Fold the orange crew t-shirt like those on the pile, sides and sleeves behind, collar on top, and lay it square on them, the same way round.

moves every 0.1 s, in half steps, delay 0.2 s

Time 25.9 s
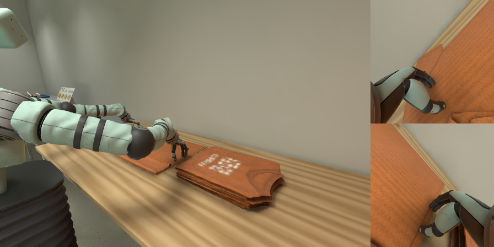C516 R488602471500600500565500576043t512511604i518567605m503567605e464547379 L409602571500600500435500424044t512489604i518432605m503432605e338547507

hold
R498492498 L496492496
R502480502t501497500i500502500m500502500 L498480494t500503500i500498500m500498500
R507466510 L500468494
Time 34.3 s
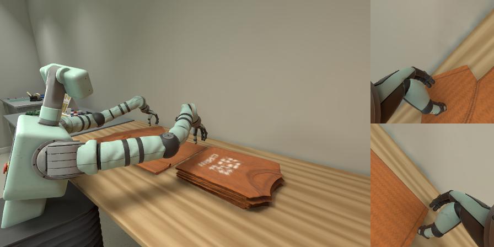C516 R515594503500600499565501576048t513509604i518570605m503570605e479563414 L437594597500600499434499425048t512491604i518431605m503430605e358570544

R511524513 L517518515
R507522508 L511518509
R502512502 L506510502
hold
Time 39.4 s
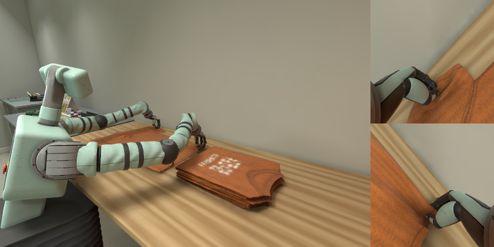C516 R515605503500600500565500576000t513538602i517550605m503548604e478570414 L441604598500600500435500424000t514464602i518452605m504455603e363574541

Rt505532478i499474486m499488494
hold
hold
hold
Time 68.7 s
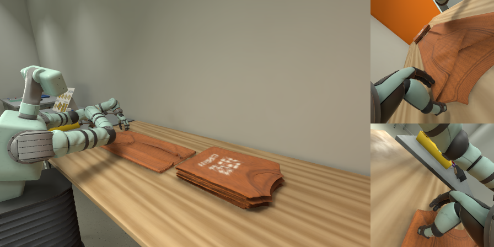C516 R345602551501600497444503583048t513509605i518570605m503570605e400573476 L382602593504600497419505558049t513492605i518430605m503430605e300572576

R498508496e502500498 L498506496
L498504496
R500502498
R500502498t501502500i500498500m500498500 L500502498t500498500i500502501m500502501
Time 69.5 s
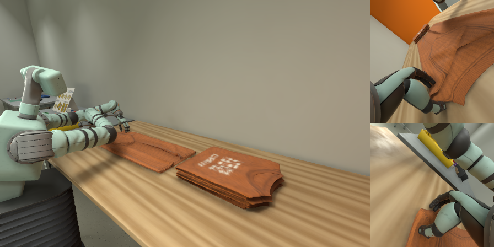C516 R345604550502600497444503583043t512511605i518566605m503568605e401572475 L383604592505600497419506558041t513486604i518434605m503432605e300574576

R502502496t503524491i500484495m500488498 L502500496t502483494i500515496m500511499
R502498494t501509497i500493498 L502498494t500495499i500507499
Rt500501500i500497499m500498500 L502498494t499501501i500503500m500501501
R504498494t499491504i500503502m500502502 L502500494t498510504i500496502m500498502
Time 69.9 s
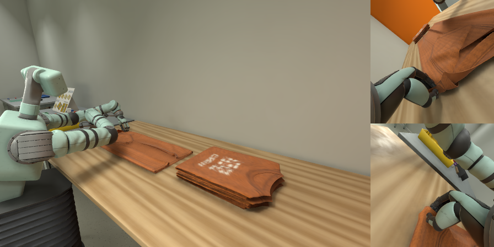C516 R346605549502600497444503583002t514538599i517550602m503555603e402573474 L384604591505600497419506558002t515462599i517450602m504445603e301574576

R504498494t499483505i501508502m500505502 L502500494t498517505i500491502m500495502
R504498494t499484505i501507503m500502502 L504500494i501492502m500497502
R504500494t499486503i500504501m500502501 L504500494t499510503i501492502m500497502
R504502494t499494502i500499500m500498500 L504500494t499501501i500498502m500500502
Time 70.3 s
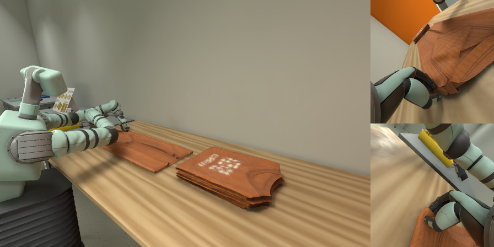C516 R347604549501600498444503583014t513529602i518555604m503557605e403573474 L384604591505600497419505558016t513474603i517447604m504444604e301574576

R506502494t500502500i500497499m500499499 L504500494t500494499i500500501m500499500
R506502494t501511498i500493498m500496499 L504502494t501485496i500506498m500502499
R506502494t502523491i499485495m500492497 L504502494t500497500i500501500m500500501
R504502494t504532483i499478491m501488496 L504500494t501489497i500507498m500503500
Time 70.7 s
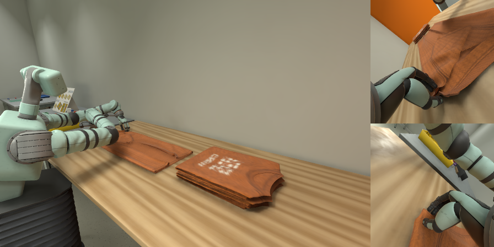C516 R348604548501600497444503583016t513527603i518555605m503556605e404573473 L385604590505600497419506558018t513476604i518446605m504445604e302574576

R504500496t504530481i499480490m501488495 L504500494t502479491i499514495m500507498
R504498496t505527483i500480490 L502500494t505465479i499523488m500511495
R504498494i499479490m500491496 L502500494i499521489m500511495
R504500494t505527482m500490496 L504498494t505470481
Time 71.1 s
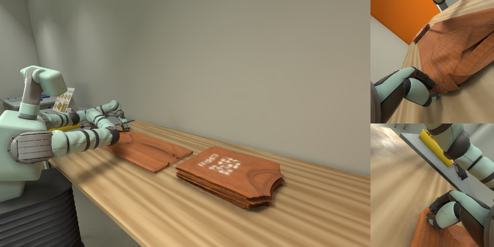C516 R349605547501600497444503583000t513538600i518549603m504550603e405573473 L386604589505600497419506558002t514466602i517453603m504449603e302575575

R504500494t505528482i499477489 Lt505470480i499522489m501510496
Rt505528481m500489495 L502500496t505469480i499523488m501510496
Rt505529481i498477488m500488495 Lm501511496
Ri498476488 Lt505468479i499523487
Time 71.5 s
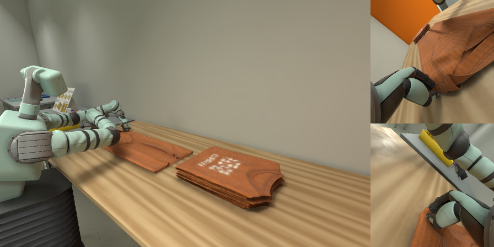C516 R349604547501600498444503583000t513539601i518549604m504549603e406573472 L386604589504600497419505558001t514465602i518453604m503451603e303575575

Rt505529480 Lt505467479i499524487m501511495
Rt505530479i498476487m502488494
Rt506531479i499475486m502488494 Li499524487m500512495
Lt505466478
Li499525486m499512494
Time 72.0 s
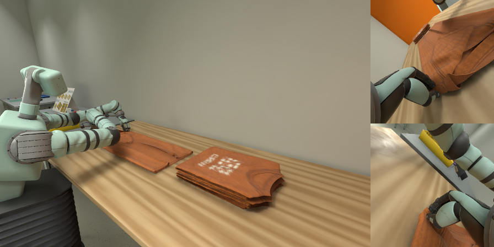C516 R349604547501600497444503583000t513538601i518548604m503549604e406573472 L387604589505600497419506558000t514466602i517453604m505452604e303575575

Rm499487494
R502496496 L500498496m501512494
R509478491 L507478490t505465477
R517456485t506532478 L515456485
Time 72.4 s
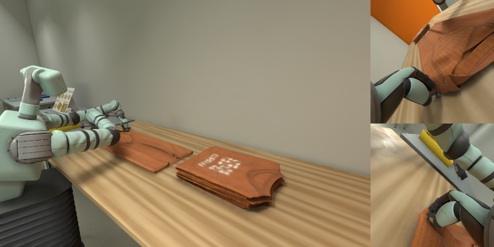C516 R349604547501600498444503583000t513538602i517548604m504549604e406573472 L387604588505600497419506558000t514466603i517453604m502453604e303575575

R519444479i499474486m503488494 L517444479
R517444477m503488494 L517442477i499526486
R517444479 L519444479m501512494
R521448479 L519448479
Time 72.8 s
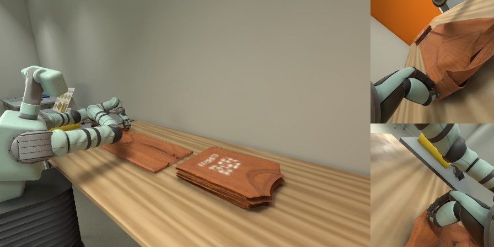C516 R352597544501600498444503583000t513539602i517548605m502547604e410569471 L390597586504600497419505558000t514466603i517453604m503453604e305571576

R523452477m499487493 L519450479t505464476i499526485
R521452477 L521452477t505463476
R521456477 L521456477i499527484
R524458475 L522458475m503510495
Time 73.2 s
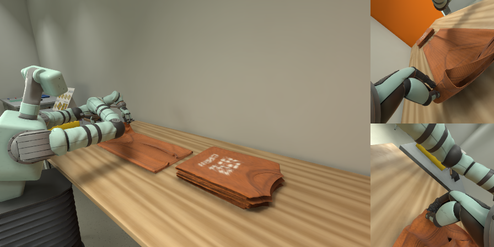C516 R357586540501600498444503583000t514539602i518548605m505547605e415562468 L394586582504600497419505558000t514466603i517454605m501456603e310566576

R524462475 L524462475
R524466475 L524466475t505463475i498528484
R526470474 L524470473
R526474474 L526472474
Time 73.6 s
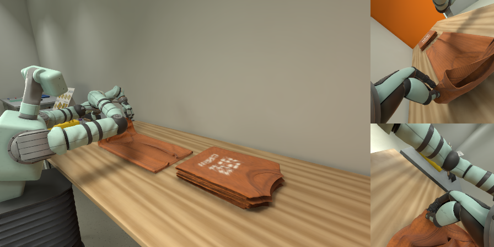C516 R362577535502600498444503583000t514539602i518548605m505547605e419557464 L399577577504600497419505558000t514466603i517453605m501456603e315561575

R526478474 L526478474t505462475m503510495
R526482472 L526482474
R528488472 L526486472i497529483
R528492474 L526492474m502506497
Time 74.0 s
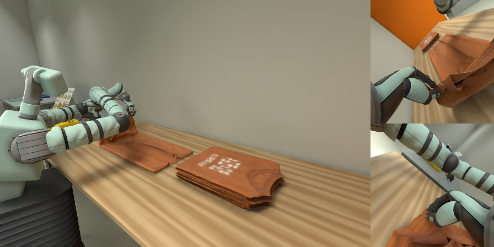C516 R368572530501600498444503583000t514539602i518548605m505547605e424554460 L405572572504600497419505558000t515465603i518453606m502461601e321558573

R517494483 L515494483t504463475i497530483
Lt504463474
hold
Lt505462474i497531482m502506496
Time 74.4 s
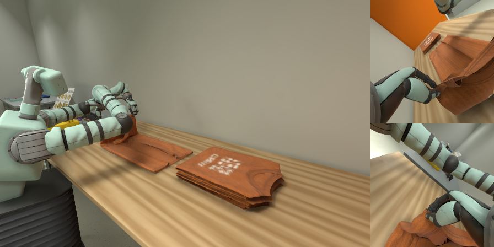C516 R374570525501600498444503583000t514539602i518548605m505547605e428553455 L410570568504600497419505558000t515464604i518453606m503462602e326557572

hold
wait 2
R500498498 Lt505461473m502507496
hold
R500498496
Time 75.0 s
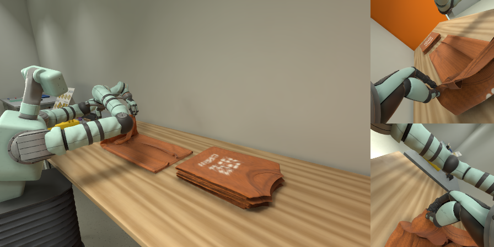C516 R373570525501600497444503583000t514539602i518548605m505547605e428553455 L410570568504600497419505558000t515464604i518453606m503462602e326557572

R500498496
Li497532482
hold
hold
Li496532481
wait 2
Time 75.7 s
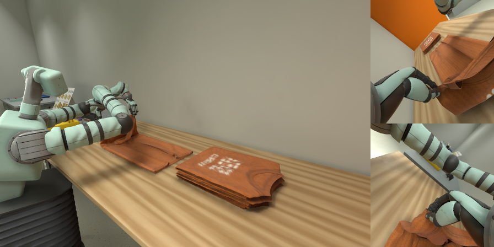C516 R374571525501600497444503583000t514539602i518548605m505547605e428553455 L410570568504600497419505558000t515464604i518453607m503462602e326557572

Ri498473485 Li496532481 B501495500
B503485500
B505474500
B507464500
Rt505532477 L505496490 B508455500
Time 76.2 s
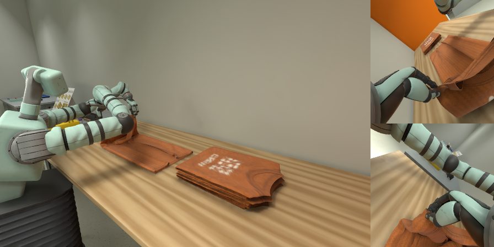C516 R376571523502600497444504583000t514539602i518548605m505547605e431553452 L413570565505600497419506558000t515465604i518453607m503462602e328557569

B510447500
B511442500
B512439500
B512437500
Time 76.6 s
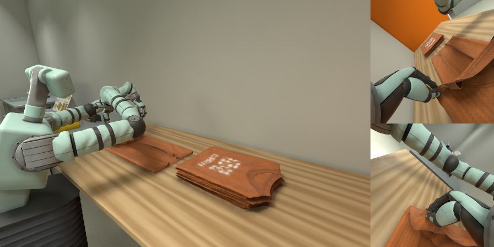C516 R393570508502600497444503583000t514539602i518548605m505547605e445553439 L429570550504600497419505558000t515464604i518453607m503462602e343557556

B512436500
B512438500
B511442500
B509448500
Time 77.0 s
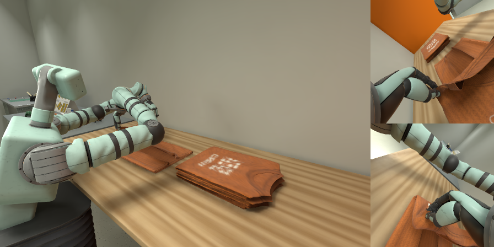C516 R414571489501600497444503583000t514539602i518548605m505547605e466553420 L451570531504600497419505558000t515464604i518453607m503462602e364557537

B508456500
B507464500
B505474500
B503485500
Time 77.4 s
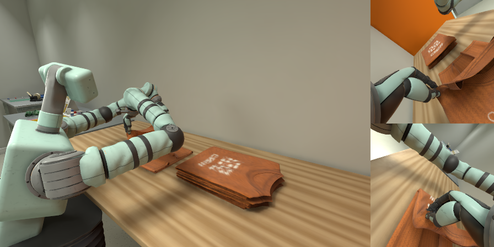C516 R431570473501600498444503583000t514539602i518548605m505547605e483553405 L467570516504600497419505558000t515465604i518453607m503462602e381557522

hold
hold
hold
hold
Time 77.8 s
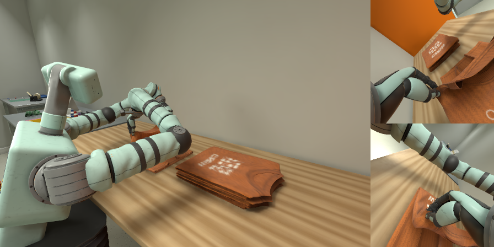C516 R435570470501600498444503583000t514539602i518548605m505547605e489553400 L472570512504600497419505558000t515465604i518453607m503462602e387557516

hold
hold
hold
hold
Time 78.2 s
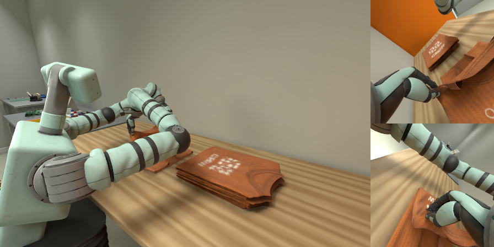C516 R435571470501600497444503583000t514539602i518548605m505547605e489553400 L471570512504600497419505558000t515465604i518453607m503462602e387557516

hold
hold
R515500485 L513500483
R528502472 L528502472500502500500
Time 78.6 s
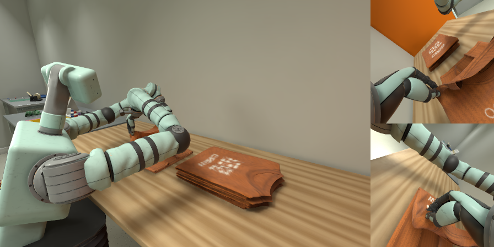C516 R435571470501600497444503583000t514539602i518548605m505547605e489553400 L471570513504600497419505558000t515465604i518453607m503462602e387557516

R532506468 L534506468
R532510468 L532510468
R530514470 L530514472
R528520472500500500500 L528518472
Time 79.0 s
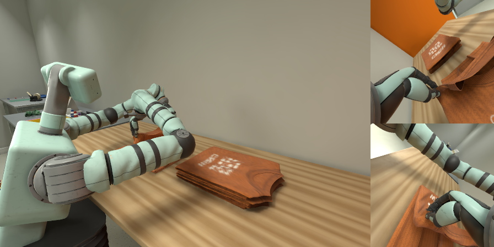C516 R441572465501600498444503583000t514539602i518548605m505547605e493555395 L477572507504600497419505559000t515465604i518453607m503462602e391558515

R528524474 L528522472
R528524474 L528526474
R526526474 L526528474
R524530475 L524530475
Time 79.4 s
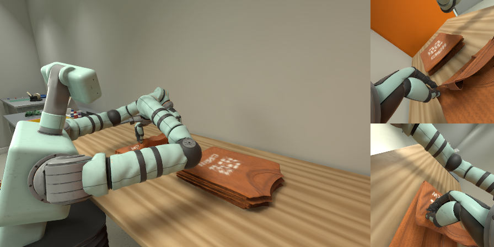C516 R447578459501600498444502583000t514539602i518548605m505547605e497560387 L484577502504600497419505559000t515465604i518453607m503462602e397560512

R521530479 L521530479
R519532479 L519532479
R517532481 L517534481
R517532483e501536478 L515532483
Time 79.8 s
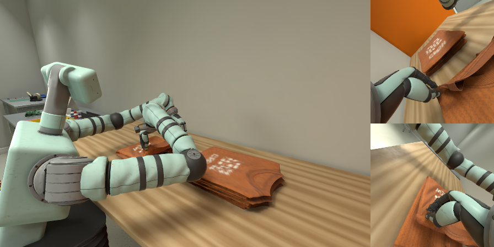C516 R453585455501600498444502583000t514539602i518548605m505547605e500566380 L489585497504600497419505559000t515465604i518453607m503462602e401564509

R513532485 L513530485
R511530489 L511530489
R509528491 L509530491
R507528490 L506528492
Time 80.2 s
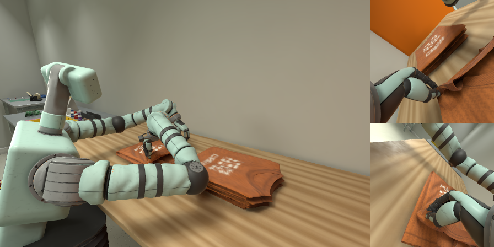C516 R456593451501600498444502583000t514539602i518548605m505547605e501573374 L493593494504600497419505559000t515465604i518453607m503462602e404568506

R504524494 L504524494
R502520496 L502520494
R500512496 L500510496
R498502498
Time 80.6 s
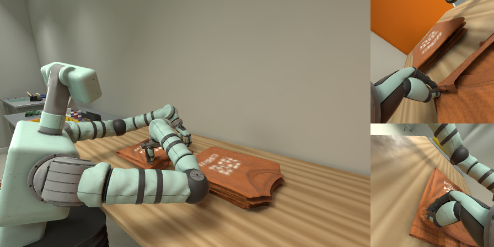C516 R458599450501600498444502583000t514539602i518548605m505547605e501577371 L495599493504600497419505559000t515465604i518453607m503462602e405572505

hold
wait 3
R500498496502498500500t504529481i498476487m499488494 L498498496502500502500t504463476i496529483m501505496
R502498496504498502500t502515492i499485493m499494497 L500498496504500504500t501477488i498519491m501500499
R504496494504498502500t499496501i499499499m499502500 L502496494t498500498i499501497m500490502
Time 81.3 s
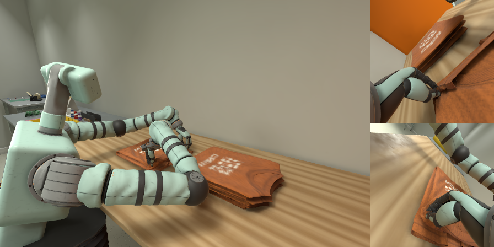C516 R458600450501600498444503583000t514539602i518548605m505547605e501579370 L495600493504600497419505559000t515464604i518453607m503462602e405573505

R504496494504498502500t499490503i499502500m501503501 L504496494502500502500t497503500i499501499m499493503
R502496496504498502500t498484503i497507500m501508501 L502496494504500504500t497510500i500496498m499486503
R502498494504498502500t499488502i499504501m500504501 L502496494504500504500t497508501i500498499m500490503
R502498494506498504500t500491500i499509500m500506500 L502496494504500504500t498512500i500492498m500486501
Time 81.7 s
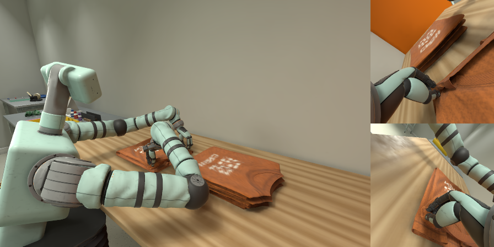C516 R459600449500600501443499582001t513535603i518548605m503549605e501580368 L496600492502600499419502559000t514466604i518451606m504457603e407572503

R502496496506496504500t500499500i499505500m500501500 L502496496504500504500t500505500i500496500m500495500
R502496496t500496499i499510499m500506499 L500496496t501506500i500493501m500495500
R502498496504498502500t500499500i500505500m500502500 L500496494504500502500t501503500i500496501m500499500
R502498494504498502500t500493500i500510499m500507500 L502496494504500504500t500508501i500492501m500494500
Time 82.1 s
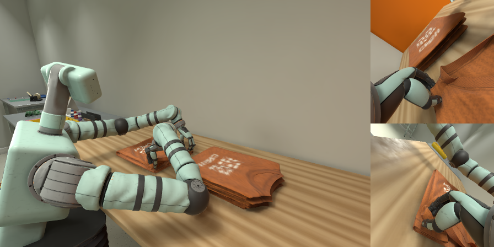C516 R460600448497600504441494580020t512523605i517556605m504555605e501582366 L497600491498600501419497559020t512477604i518446604m503443605e409570502

R502496494504498502500t500497500i501505500m500503500 L502494494504500504500t500502500i500498500m500499500
R502496496504498502500t500492500i501507500m500508500 L502496494504500504500t500506500i500494500m500494500
R502496496504498504500t500497500i501499501m500503500 L500496496502498504500t500501500i500499500m500499500
R502496496504496504500t500492500i500503501m500507500 L500496496502500504500t500507500i500493500m500493500
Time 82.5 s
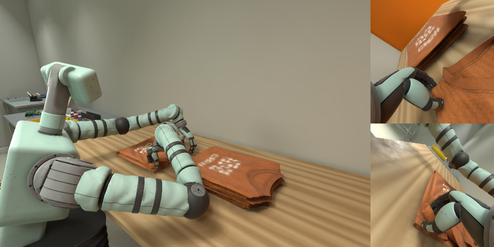C516 R461600448495600507440491579031t512519605i517565605m504560605e500584363 L498600490495600504420494559030t512482605i518439606m503439605e411568500

R502498494504496502500t501497500i500499500m500502500 L502496494504500504500t500502500i500498500m500499500
R502498494504498502500t501492500i500505500m500507500 L502496494504500504500t500507500i500494500m500494500
R502496496504498502500i500505500 L500496496504500502500t500507500i500493500m500493500
Rt500495500 Li500494500
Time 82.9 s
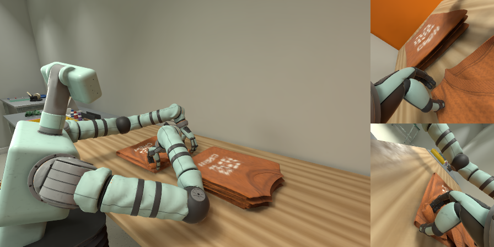C516 R461600447492599510438487578042t512512605i517567606m503567605e500585361 L499600490491599506420490558039t512486605i518435605m503435606e413567498

Rm500502500 L496496498
hold
hold
hold
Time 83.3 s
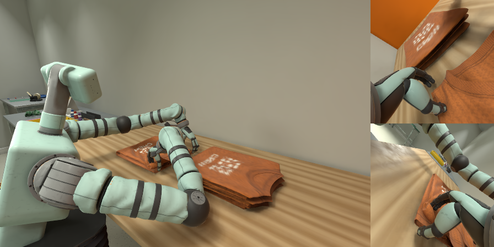C516 R462600447491599511438485577052t513507605i517572606m503571605e500586360 L499600489490599507420488558052t512493605i518429605m503428606e414566497

hold
hold
R496498500
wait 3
Re502494498
Re513466491
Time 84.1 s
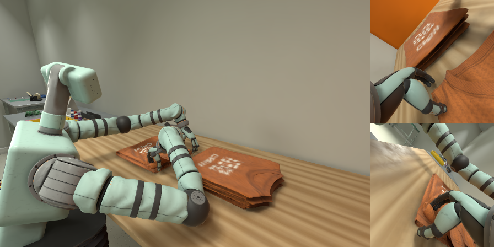C516 R462600447491599511438485577052t513507605i517572606m503572605e500586360 L499600489490599507420488558052t512493605i518428605m503428606e414566497

Re519442487
Re519434487
Re513440491
hold
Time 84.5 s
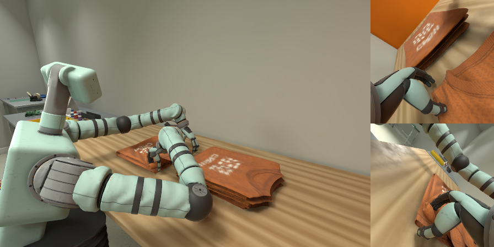C516 R462600447491599511438486577052t513507605i517572606m503572605e502579359 L499600489490599507420488558052t512493605i518428605m503428606e414566497

hold
Re502498500
hold
hold
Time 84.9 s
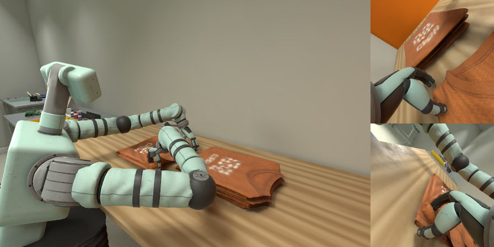C516 R462600447491599511438485577052t513507605i517572606m503572605e504571357 L499600489490599507420488558052t512493605i518428605m503428606e414566497

hold
hold
R496504502 L498504500
R498510504 L498510502
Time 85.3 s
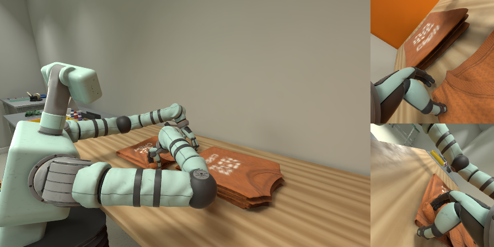C516 R462600447491599511438485577052t513507605i517572606m503572605e504570357 L499600489490599507420488558052t512493605i518428605m503428606e414566497

R500510502 L498512502
R498510502 L498510500
R498508500 L498506498
R498506500 L496504498
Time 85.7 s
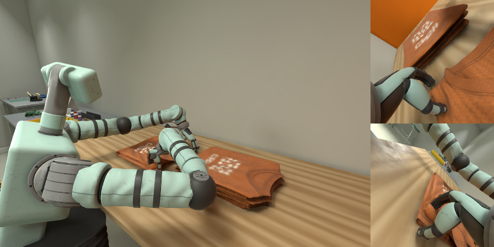C516 R462602447491599511438485577052t513507605i517572606m503572605e504571357 L499602490490599507420488558052t512493605i518428605m503428606e414567497

L496502500t501500500
R498502500500500500500t500502500i500498500m500498500 Lt501498500i500502500m500502500
R498502502t500507500i500496500 L496498502t501493500i500503500
R496502504t501517498i500490499m500495499 L494498504t501485499i500508499m500505499
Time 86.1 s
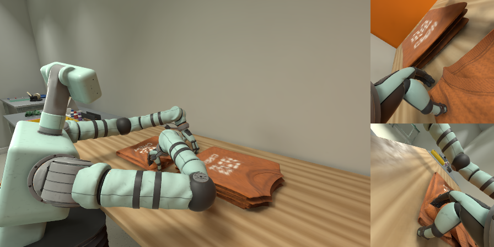C516 R462603447491599512438485577053t513507605i518572605m503572605e504572357 L499604490490599507420488558053t512493605i518428605m503428605e414568497

R494502506t502530494i500482498m500490498 L492498503t502473495i499517498m500509498
R494500504t503532491i499478496m500487498 L494498502t502470492i499519496m500512497
R496500502t501518495i500484497 L494498502t500506501i500497501m500501501
R496502502t501505499i500492498m500494499 L494498502t499516503i501491502m500499502
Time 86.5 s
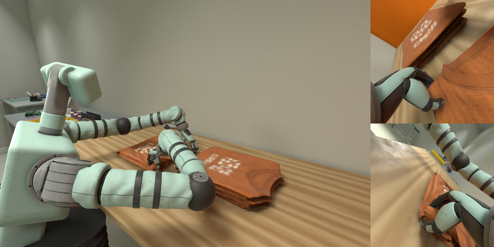C516 R461603448490599512438485577024t513527602i518562605m503564604e504573358 L498604491490599507420488558027t513477603i517441604m503435604e413568498

R496502502t500495502i500497499m500499500 L496498502t498521504i501489502
R496502502t499488504i500501501m500502501 L496500504i500499500m500502500
R494502502t499484504i500505502m500504502 L494500504m500503500
R494500502t499488503i500504502m500502502 L492498503t500499500i500503500m500503500
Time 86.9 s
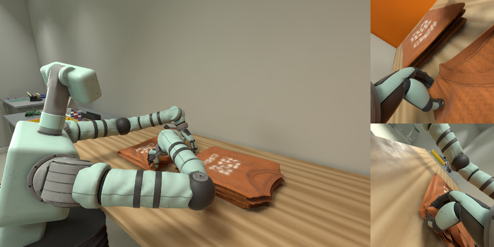C516 R460603449490599512438485577012t514532601i517556603m503558603e504573359 L498604491490599507420488558036t513485605i518436605m503436605e413569498

R494500504t499492502 L492498503t501490499i500504500m500501500
R494502504t500500501i500500501m500499501 L494500504t502475494i500513497m500505498
R494502504t500506499i500499500m500499500 L494500504t504462485i499522493m500511496
R494502504t501518496i500492498m500496499 L494500502t505460480i499525490m501514495
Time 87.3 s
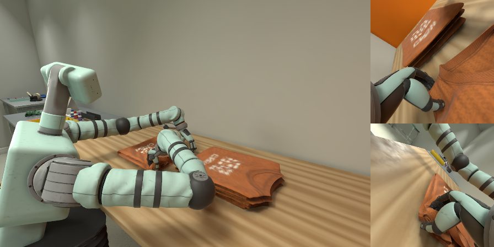C516 R460603449490599512438485577028t513518605i517558605m503559605e504573360 L497604492490599508420488558031t513483605i518439605m503440605e412569499

R494502504t503528490i500485495m500492497 L494498502t504472484m501512496
R494502502t505535483i500479492m500489496 L494498502t504475486i501518492m500510497
R494502502t505531482i499478490m500489496 L496500504t505475485i502520492m500510497
R494502502t505528483i498478490m501489496 L496500504t505474484i503521491m500510497
